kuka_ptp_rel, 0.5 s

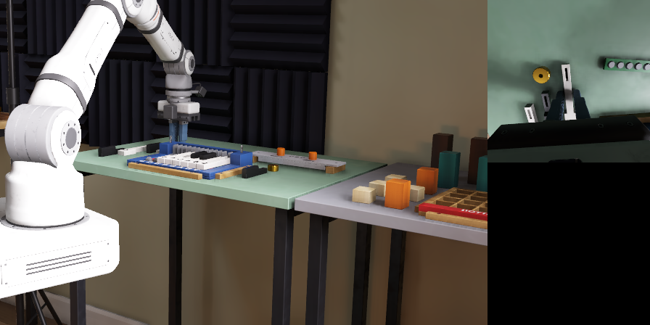R joints -30 42 80 0 59 16, 604 314 795, -1 -1 -100, 25 -97 0, 17. Torso joints 337. Base. Camera -552 -1255 1119, 65 73 -18, 75 -66 3

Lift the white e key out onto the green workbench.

PTP_REL {A1 0.07, A2 -2.26, A3 -0.29, A4 0.02, A5 2.59, A6 1.42}
GRIP(52.3)
